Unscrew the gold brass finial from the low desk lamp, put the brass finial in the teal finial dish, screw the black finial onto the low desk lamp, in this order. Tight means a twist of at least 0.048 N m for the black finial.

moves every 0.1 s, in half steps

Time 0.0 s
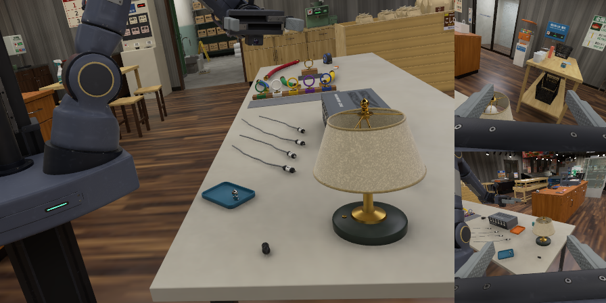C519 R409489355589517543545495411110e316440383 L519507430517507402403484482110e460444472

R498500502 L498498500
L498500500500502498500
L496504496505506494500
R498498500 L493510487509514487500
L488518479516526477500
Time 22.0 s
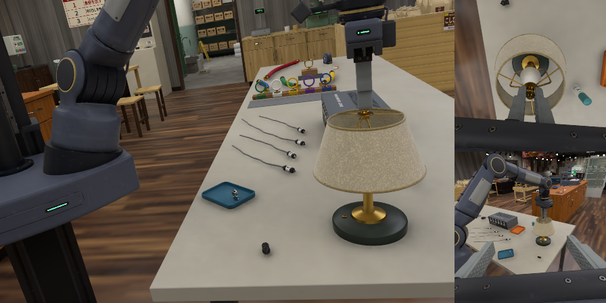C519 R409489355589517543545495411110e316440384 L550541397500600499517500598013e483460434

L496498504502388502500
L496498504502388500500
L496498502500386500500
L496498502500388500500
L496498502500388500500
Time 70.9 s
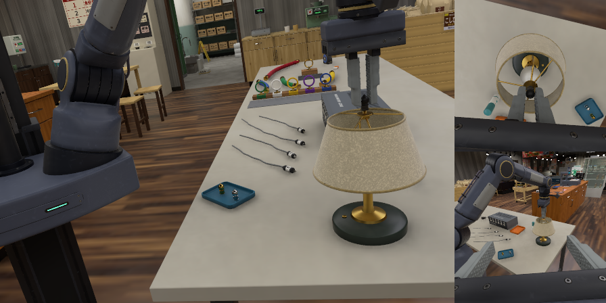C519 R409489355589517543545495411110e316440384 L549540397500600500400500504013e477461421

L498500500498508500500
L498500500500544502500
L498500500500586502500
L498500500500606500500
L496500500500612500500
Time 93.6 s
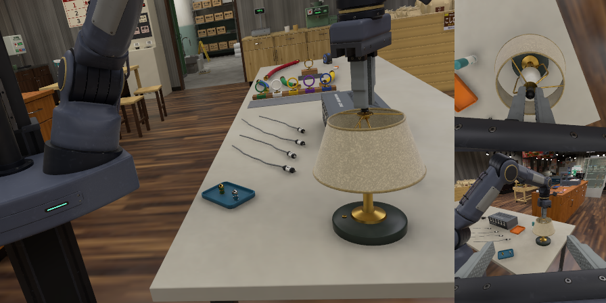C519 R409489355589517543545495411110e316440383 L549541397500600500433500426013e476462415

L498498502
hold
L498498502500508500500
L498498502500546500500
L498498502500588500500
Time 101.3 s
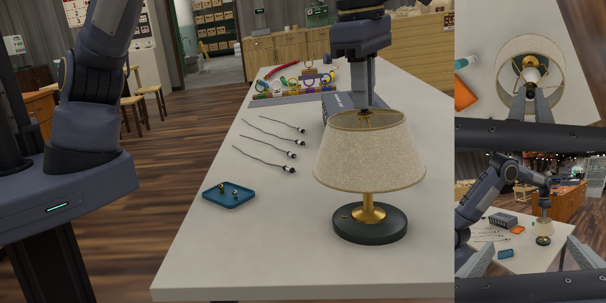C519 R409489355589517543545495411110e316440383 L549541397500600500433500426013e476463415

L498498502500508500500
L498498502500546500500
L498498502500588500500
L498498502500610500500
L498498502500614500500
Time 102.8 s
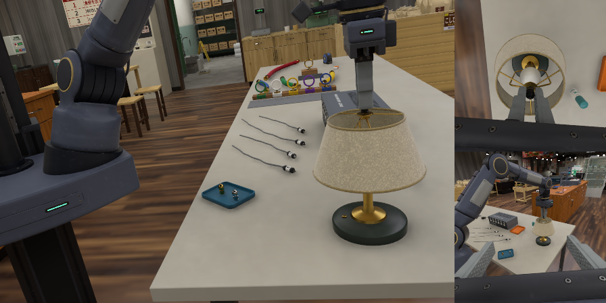C519 R409489355589517543545495411110e316440383 L550541397500600500530500595012e482460430

L496498504500612500500
L496498504500616500500
L498498504502614500500
L498498504502614500500
L498498504502612500500
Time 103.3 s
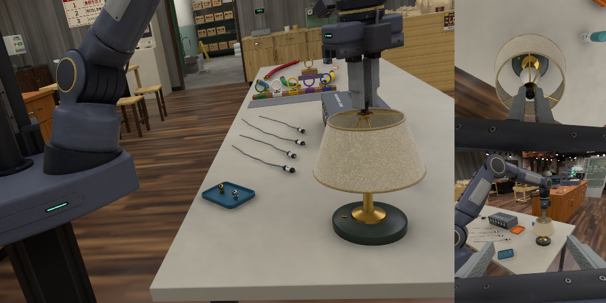C519 R409489355589517543545495411110e316440384 L549541397500600500598500522012e484461435

L498498504500612500500
L498498504500614500500
L498498504500614500500
L498498504500614500500
L498498504500614500500
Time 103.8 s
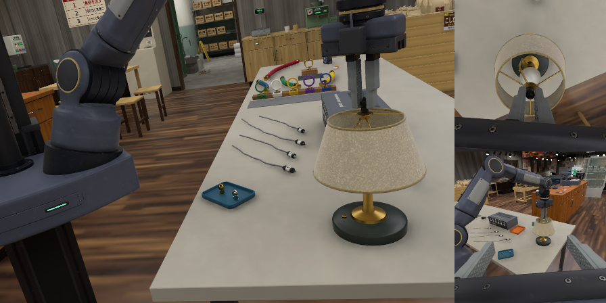C519 R409489355589517543545495411110e316440384 L549542397500600500568500427012e486462439

L498498504500616500500
L498498504500614500500
L498498504500614500500
L498498504500604498500
L498498502500566498500
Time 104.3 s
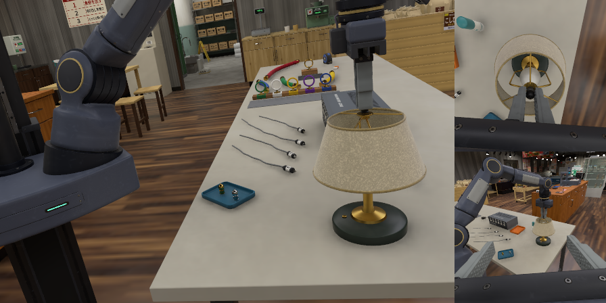C519 R409489355589517543545495411110e316440384 L549542397500600500476500403012e489464443

hold
hold
hold
L498498502500500500512
hold
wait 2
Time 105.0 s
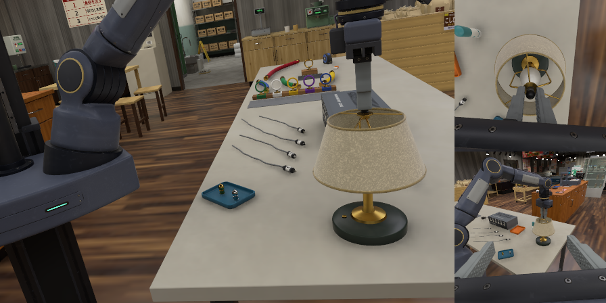C519 R409489355589517543545495411110e316440383 L549542397500600500472500404023e489464444

hold
L498498502
L498498502500476500500
L498498502500430500500
L498498500500398500500
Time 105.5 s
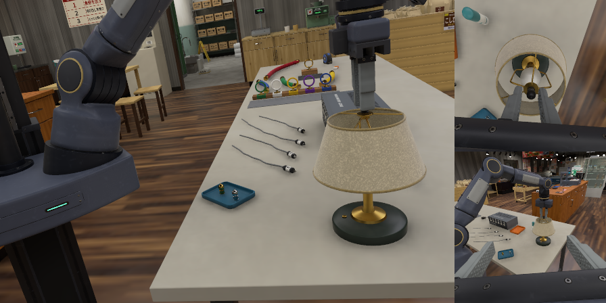C519 R409489355589517543545495411110e316440383 L549542397500600500495500400024e488463443

L498498500500390500500
L498498500500386500500
L498498502500386500500
L498498502500386500500
L498498502500386500500
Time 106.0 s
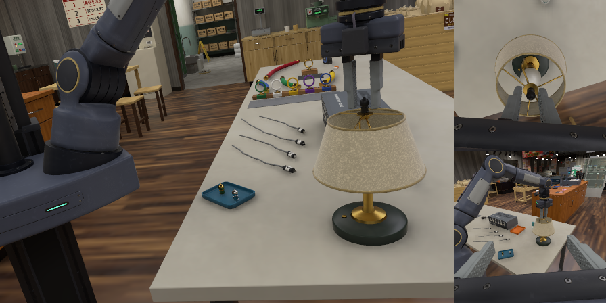C519 R409489355589517543545495411110e316440383 L549542397500600500589500453024e486462439

L498498500500388500500
L498498500500388500500
L498498500500386500500
L498498502500388500500
L498498502500388500500
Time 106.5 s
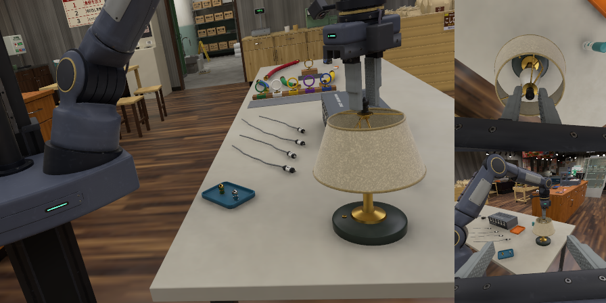C519 R409489355589517543545495411110e316440383 L549542397500600500585500553024e484461434

L498498502500388500500
L498498502500388500500
L498498502500388500500
L498498500500386500500
L498498502500386500500
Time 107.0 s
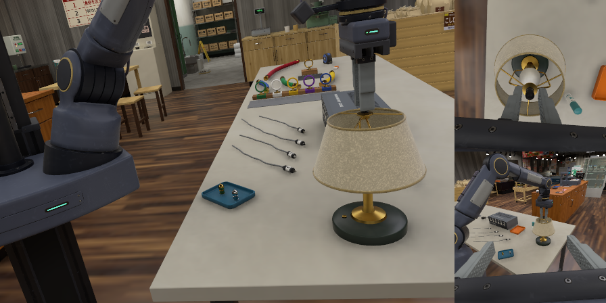C519 R409489355589517543545495411110e316440383 L549542397500600500498500600024e482460429

L498498502500386500500
L498498502500388500500
L498498500500388500500
L498498500500386500500
L498498502500386500500
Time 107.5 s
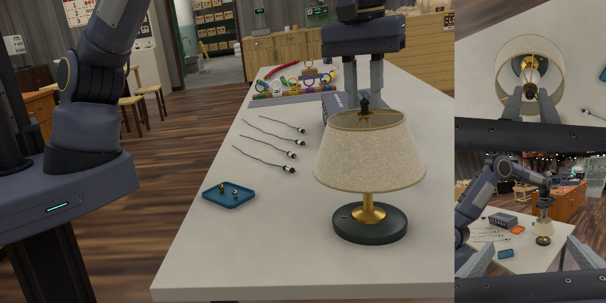C519 R409489355589517543545495411110e316440383 L549542397499600500413500549024e479461424

L498498502500386498500
L498498502500384498500
L498498500500386500500
L498498502500388500500
L498498500500388500500
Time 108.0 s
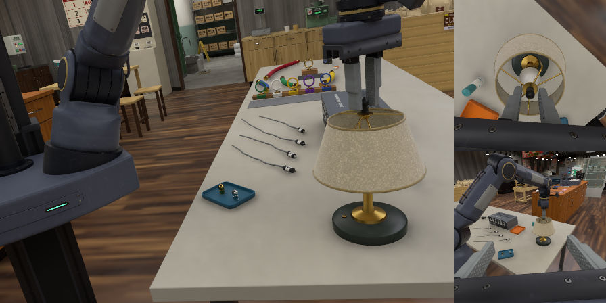C519 R409489355589517543545495411110e316440383 L549542397500600500413500450024e477462418

L498498502500410500500
L500498502500454500500
hold
hold
L498498502500502498476
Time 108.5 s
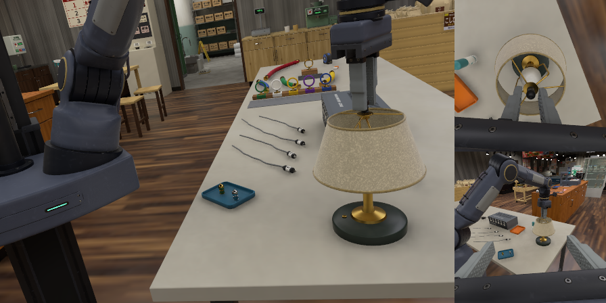C519 R409489355589517543545495411110e316440383 L549542397500600500433500426024e476463416

hold
hold
hold
hold
hold
hold
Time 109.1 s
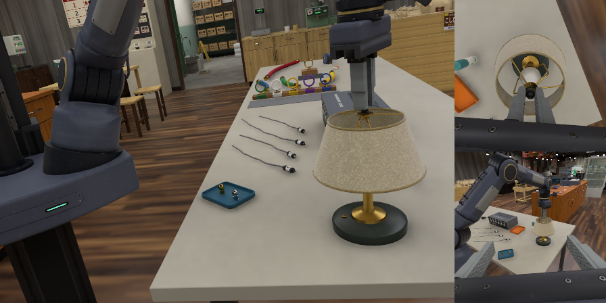C519 R409489355589517543545495411110e316440383 L549542397500600500432500426013e476462416

hold
L498498502500524500500
L498498502500568500500
L498498502500600500500
L498498502500612500500
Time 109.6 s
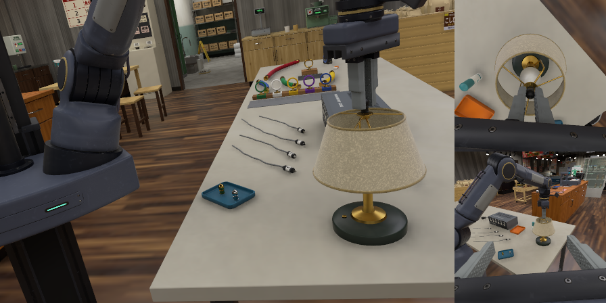C519 R409489355589517543545495411110e316440383 L549542397500600500408500461012e477461418

L498498502500614502500
L498498502500612502500
L498498502500614500500
L498498502500616500500
L498498502500616500500
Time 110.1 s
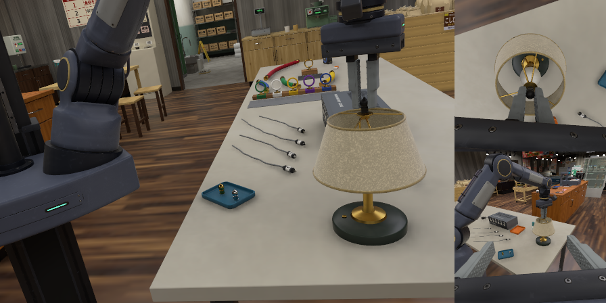C519 R409489355589517543545495411110e316440383 L550542397500600500420500560012e479460425

L496498502500612502500
L496498502500614502500
L496498502500614500500
L496498502500614500500
L496498502500614500500
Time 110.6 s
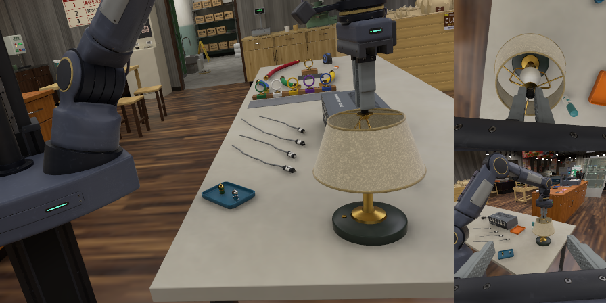C519 R409489355589517543545495411110e316440384 L550542397500600500511500599012e482460430

L496498504500612500500
L496498504502612500500
L496498504502614500500
L498498504502616500500
L498498504502616500500
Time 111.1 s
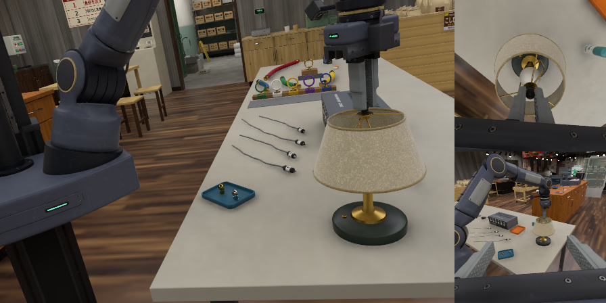C519 R409489355589517543545495411110e316440384 L549542397500600500591500540012e484461435

L498498504500612500500
L498498504500612500500
L498498504502612500500
L498498504502612500500
L498498504500614500500
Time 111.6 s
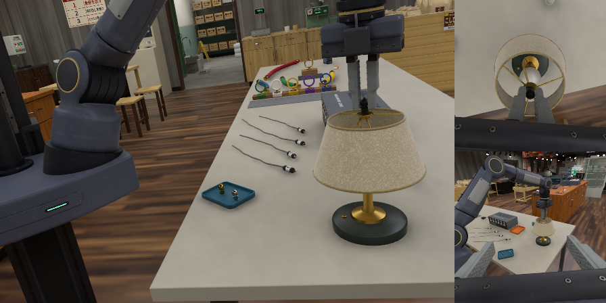C519 R409489355589517543545495411110e316440384 L549542397500600500582500442012e486462439

L498498504500614500500
L498498504500614500500
L498498504500612500500
L498498504500614500500
L500498504500588500500
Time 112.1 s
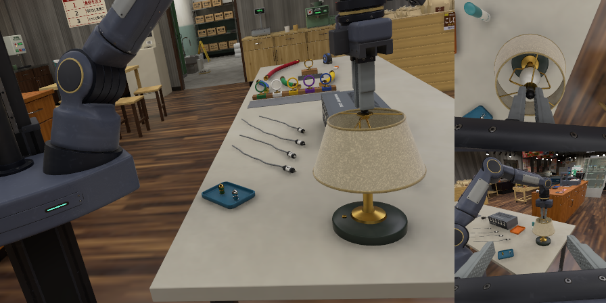C519 R409489355589517543545495411110e316440384 L549542397500600500491500400012e489464444

L500498502500544500500
hold
hold
L498498502500500500512
hold
hold
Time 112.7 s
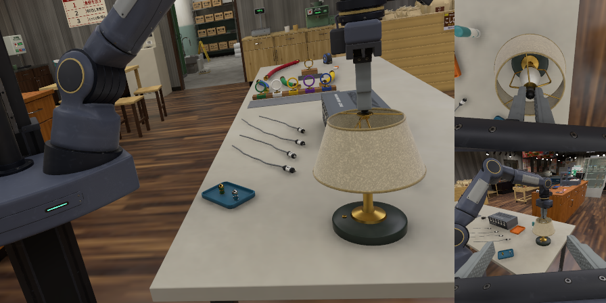C519 R409489355589517543545495411110e316440383 L549542397500600500471500404013e489464444

hold
L498498502
hold
L498498500500492498500
L498498500500456498500
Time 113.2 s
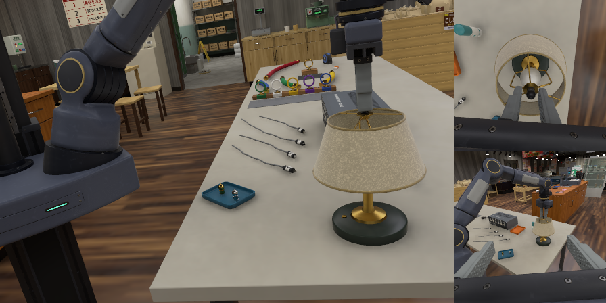C519 R409489355589517543545495411110e316440383 L549542397500600500477500403024e489464444

L498498502500418500500
L498498502500398500500
L498498502500392500500
L496498500500394500500
L498498502500394500500
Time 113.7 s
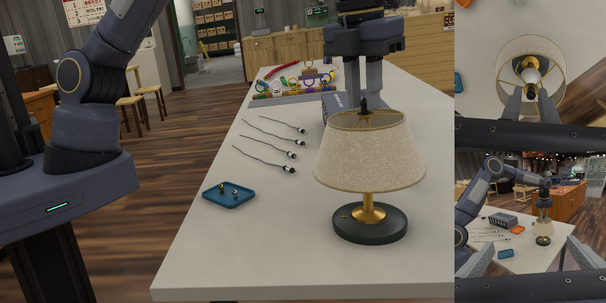C519 R409489355589517543545495411110e316440383 L549542397500600500564500423024e487463441

L498498500500394500500
L498498500500394500500
L498498502500392500500
L498498502500394500500
L498498502500396500500
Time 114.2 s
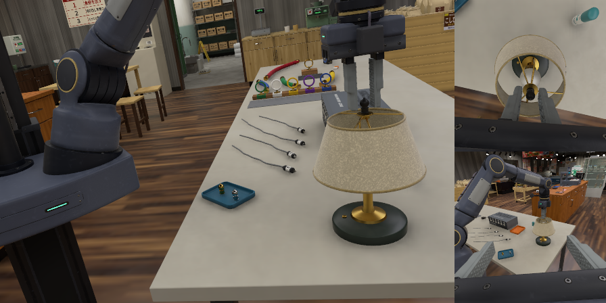C519 R409489355589517543545495411110e316440383 L549542397500600500600500510024e485461437

L498498500500394500500
L498498500500394500500
L498498502500396500500
L498498502500394500500
L498498502500394500500
